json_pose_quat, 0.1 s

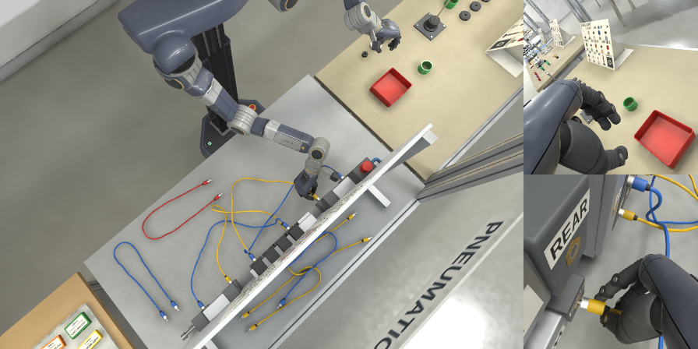R 611 -92 910, 38 15 -91, -2 -99 -17, 0, tips 12 39 123, 28 56 127, 3 47 121, -10 40 59, -21 41 53. L 405 458 1113, 17 14 -97, -44 -87 -21, 27, tips 15 -26 125, 23 -68 126, 6 -68 125, -10 -40 66, -21 -39 59. Base. Camera 641 -396 2173, -17 16 -97, 68 74 0
{"right": {"position": [0.611, -0.092, 0.910], "rotation": [0.082, -0.977, 0.028, -0.194], "gripper": 0.000, "thumb": [0.012, 0.039, 0.123], "index": [0.028, 0.056, 0.127], "middle": [0.003, 0.047, 0.121], "ring": [-0.010, 0.040, 0.059], "little": [-0.021, 0.041, 0.053]}, "left": {"position": [0.405, 0.458, 1.113], "rotation": [0.091, -0.965, 0.235, -0.067], "gripper": 0.027, "thumb": [0.015, -0.026, 0.125], "index": [0.023, -0.068, 0.126], "middle": [0.006, -0.068, 0.125], "ring": [-0.010, -0.040, 0.066], "little": [-0.021, -0.039, 0.059]}, "base": [0.000, 0.000, 0.000]}

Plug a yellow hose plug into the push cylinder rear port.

{"right": {"position": [0.627, -0.090, 0.914], "rotation": [0.085, -0.976, 0.023, -0.201], "thumb": [0.019, 0.069, 0.108], "index": [0.019, 0.036, 0.118], "middle": [0.005, 0.041, 0.117], "ring": [-0.010, 0.041, 0.057], "little": [-0.021, 0.041, 0.052]}, "left": {"position": [0.406, 0.459, 1.112], "rotation": [0.090, -0.966, 0.235, -0.066], "index": [0.023, -0.069, 0.126], "middle": [0.007, -0.068, 0.125], "ring": [-0.010, -0.041, 0.066]}}
